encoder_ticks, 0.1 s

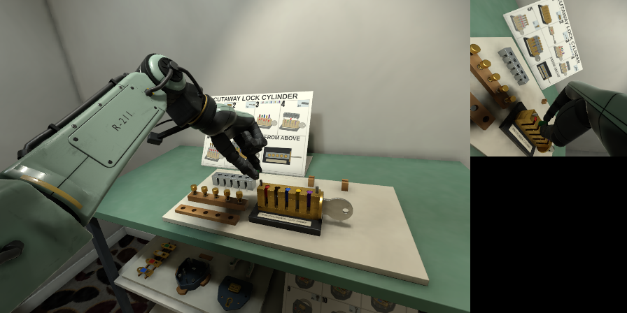R joints -35 -14 125 -33 -73 0, 467 121 151, 26 -44 -86, 91 41 6, 1, tips 19 40 148, 22 66 150, 8 54 75, -13 52 67. Torso joints 772. Camera 155 -201 358, 58 73 -36, 75 -65 -10
1649,1891,3471,1676,1213,2043,1,19,40,148,22,66,150,8,54,75,-13,52,67,772

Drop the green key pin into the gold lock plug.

1722,1913,3440,1715,1260,1986,0,21,50,146,24,56,147,8,54,75,-13,52,67,772
